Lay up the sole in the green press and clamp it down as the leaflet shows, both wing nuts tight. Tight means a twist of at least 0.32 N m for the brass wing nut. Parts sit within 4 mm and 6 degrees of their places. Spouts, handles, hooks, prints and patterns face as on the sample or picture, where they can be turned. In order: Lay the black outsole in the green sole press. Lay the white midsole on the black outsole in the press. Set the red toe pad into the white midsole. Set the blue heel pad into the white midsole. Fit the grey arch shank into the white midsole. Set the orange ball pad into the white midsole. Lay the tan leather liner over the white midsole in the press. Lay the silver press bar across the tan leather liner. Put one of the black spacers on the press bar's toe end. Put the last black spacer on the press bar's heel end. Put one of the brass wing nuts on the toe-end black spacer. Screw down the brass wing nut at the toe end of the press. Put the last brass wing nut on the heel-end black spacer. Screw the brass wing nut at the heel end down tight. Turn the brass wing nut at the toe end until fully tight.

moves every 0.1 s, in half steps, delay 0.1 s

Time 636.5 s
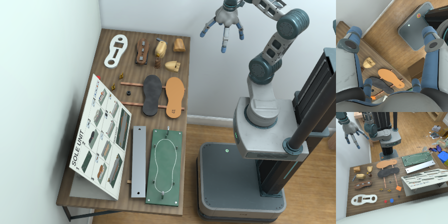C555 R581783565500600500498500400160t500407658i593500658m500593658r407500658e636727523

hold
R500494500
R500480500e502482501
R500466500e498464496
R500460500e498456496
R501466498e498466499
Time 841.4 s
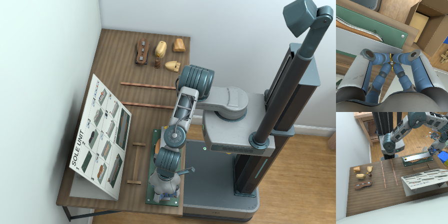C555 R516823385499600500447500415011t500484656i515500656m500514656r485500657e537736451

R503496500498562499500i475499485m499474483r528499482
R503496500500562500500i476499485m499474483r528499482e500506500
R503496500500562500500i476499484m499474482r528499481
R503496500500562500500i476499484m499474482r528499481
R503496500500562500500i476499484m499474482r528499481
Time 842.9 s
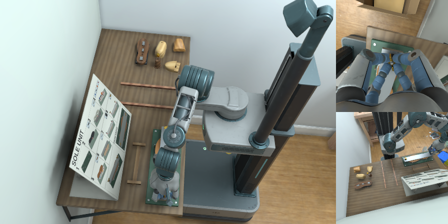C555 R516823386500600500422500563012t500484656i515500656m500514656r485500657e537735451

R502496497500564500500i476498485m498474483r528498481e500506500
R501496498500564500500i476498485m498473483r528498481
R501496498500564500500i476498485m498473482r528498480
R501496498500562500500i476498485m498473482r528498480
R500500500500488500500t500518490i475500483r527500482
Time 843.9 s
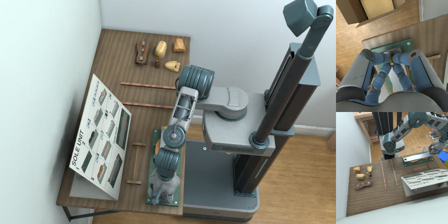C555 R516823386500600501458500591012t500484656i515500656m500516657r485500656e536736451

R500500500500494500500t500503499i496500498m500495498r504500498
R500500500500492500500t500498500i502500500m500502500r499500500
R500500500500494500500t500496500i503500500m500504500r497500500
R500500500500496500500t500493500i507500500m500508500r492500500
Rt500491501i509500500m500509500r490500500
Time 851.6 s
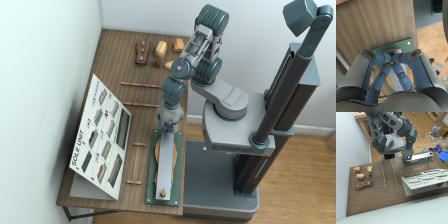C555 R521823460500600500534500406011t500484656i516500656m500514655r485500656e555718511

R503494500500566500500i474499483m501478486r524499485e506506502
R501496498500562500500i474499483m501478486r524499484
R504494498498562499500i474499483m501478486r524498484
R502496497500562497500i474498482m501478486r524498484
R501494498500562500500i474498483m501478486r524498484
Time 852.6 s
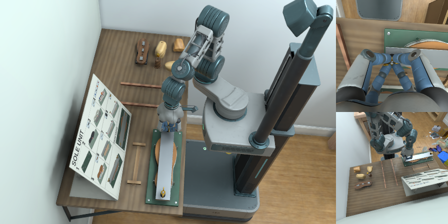C555 R521823460500600500425500434011t500485656i515500656m500515655r485500656e555719510

R501496498498564499500i474498483m501478486r525498484
R502494497500564500500i474498483m501478486r525498484
R502496497500554500500i474498483m501478486r525498484
R502496497499538502500i474498483m501478486r525498484
R501496498499526502500i474498483m501478486r525498484
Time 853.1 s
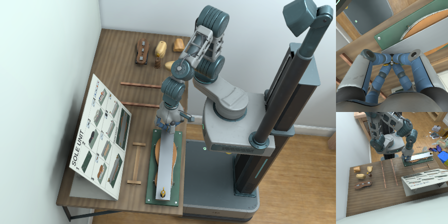C555 R521823460500600501402500482011t500485656i515500656m500515655r485500656e555719510

R501496498498522499500i474498483m501478486r525498484
R501496498498522499500i474498483m501478486r525498484
R501496498500524500500i474498483r525498484
R502496497500524500500i474498483r525498484
R502496497500522500500i474498483r525498484
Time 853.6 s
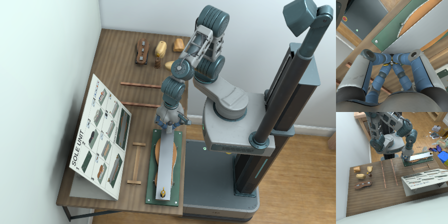C555 R521823460500600500400500503011t500485656i515500656m500515655r485500656e555719510

R501494498499522502500i474498483r525498484
R502496497499522502500i474498483r525498484
R501496498498522499500i474498483r525498484
R501496498498522499500t500515492i474498483r525498484
R502496497500522500500i474498482m501478486r525498483
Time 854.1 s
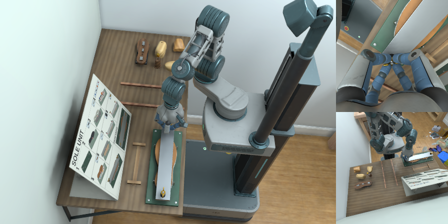C555 R521823460500600500402500521011t500485656i515500656m500515655r485500656e556719510

R502496497500524500500i474498482m501478486r525498483
R502496497500524500500i474498482m501478486r525498483
R501494498499522502500i474498483r525498484
R502494497499522502500i474498483r525498484
R502496497500522500500i474498483r525498484
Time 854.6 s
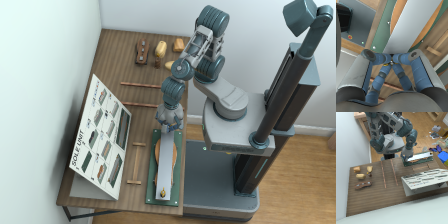C555 R521823460500600500408500539011t500485656i515500656m500515655r485500656e556719510

R502496497500522500500i474498482r525498483
R502494497500524500500i474498482r525498483
R501494498497524500500i474498482r525498483
R501496498497522500500i474498483r525498484e509504501
R502496497500522500500i474498483r525498484
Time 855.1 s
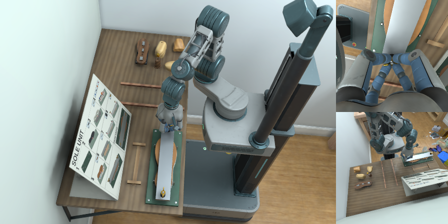C555 R521823460500600500417500556011t500485656i515500656m500515655r485500656e556719511

R502500501500498500500i474498482r526498483
Rt500514492i473498482r526498483
Ri474498482r526498483
Ri474498482r526498483
Ri474499482r525498483
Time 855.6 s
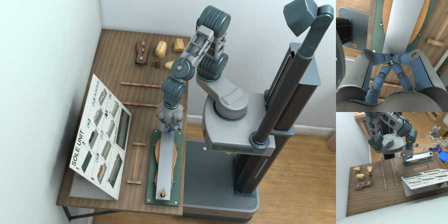C555 R521823460500600500417500556010t500485656i515500656m500515655r485500656e556719510

R503500500500504500500i474499482r526499483
R503500500500510500500i474499482r526499483
R500500500500518500500i474499482r526499483
R500500500500526500500i473499482m500478487r526499483
R500500500500498500500i473499482r526499483
Ri473499482r526499483
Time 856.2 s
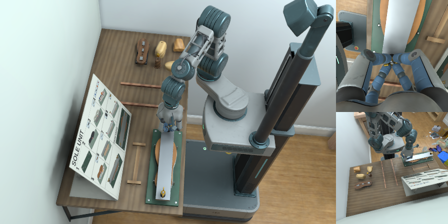C555 R521823460500600500422500563010t500485656i516500656m500515655r484500656e556719510

Ri473499482r526499483
Ri473499482r526499483
Ri473499482r526499483
Rt500511494i478499486m500482490r521499487
R500500500500500500500t500504498i491500496m500493497r508500496
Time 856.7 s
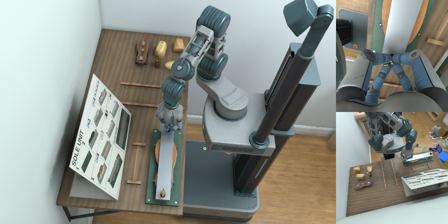C555 R521823460500600500418500558010t500485656i516500656m500515655r485500656e556719510

R500500500500494500500t500499500i501500500m500501500r499500500
R500500500500492500500t500497500i503500500m500503500r497500500
R500500500500494500500t500496500i505500500m500505500r495500500
R500500500500496500500t500492500i508500500m500508500r492500500
Rt500492501i509500501m500508501r491500501
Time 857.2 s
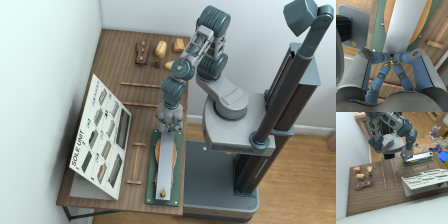C555 R521823460500600500415500552019t500481656i519500656m500519656r481500656e556719510

hold
Rt500498501i503500501r497500501
Rm500501501r500500501
hold
Ri499500500
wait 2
R500502500
hold
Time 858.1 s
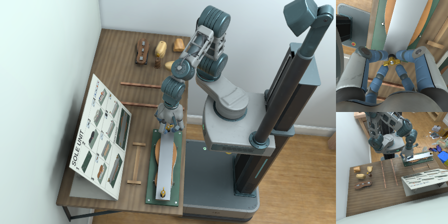C555 R521823460500600500415500552032t500474657i526500657m500526658r474500658e556719510

hold
hold
R500488500t500489500i511500500m500511500r489500500
R500472500t500481500i519500500m500519500r481500500
R500452500
R502434501
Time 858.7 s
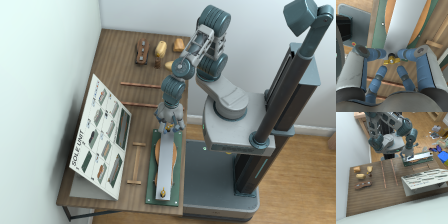C555 R521820460500600500415500552050t500465657i534500658m500534658r466500658e557719512

R500416500
R500406500
R500412500
R500426500
R500446500
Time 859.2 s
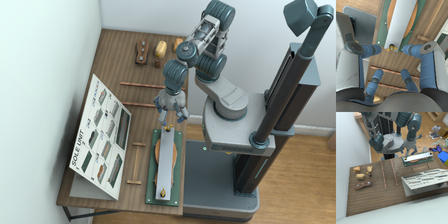C555 R521799461500600499415500552070t500456657i545500657m500545658r455500658e562718518

R500464500
hold
R500496500
hold
hold
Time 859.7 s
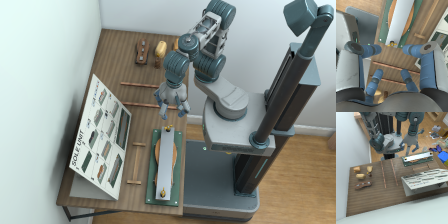C555 R521790461500600500415500552070t500456657i545500657m500545658r455500658e562717520

hold
hold
hold
hold
hold
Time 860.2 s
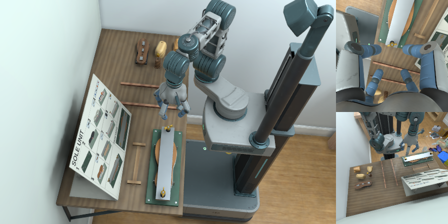C555 R521790461500600500415500552070t500456657i545500657m500545658r455500658e562717519

hold
hold
hold
hold
hold
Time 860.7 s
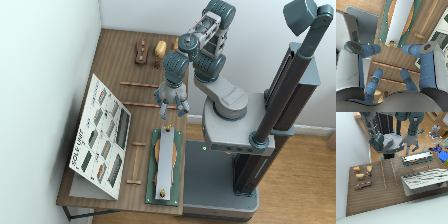C555 R521790461500600500415500552070t500456657i545500657m500545658r455500658e562717519

done
